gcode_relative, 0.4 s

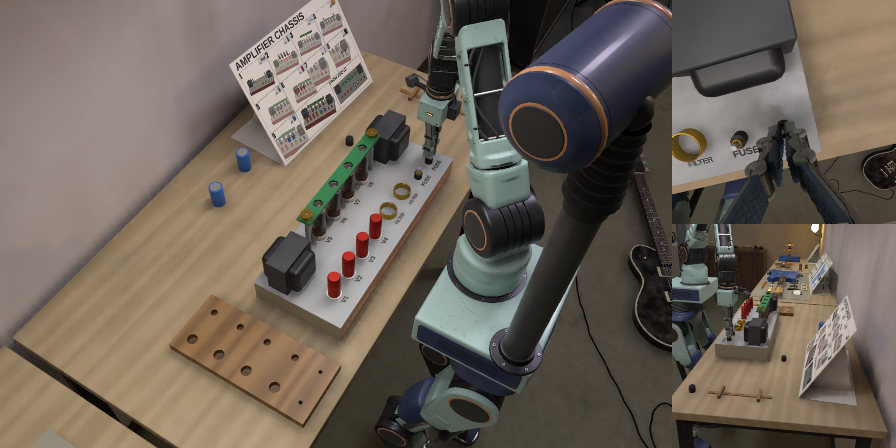R 300 -339 931, 1 0 -100, 1 -100 0, 5. Base. Camera -76 718 2040, 32 -52 -79, -85 -52 0

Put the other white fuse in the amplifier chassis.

G91 G1 X0.0 Y0.1 Z0.8 A0.1 B0.1 C0.0 S35.5
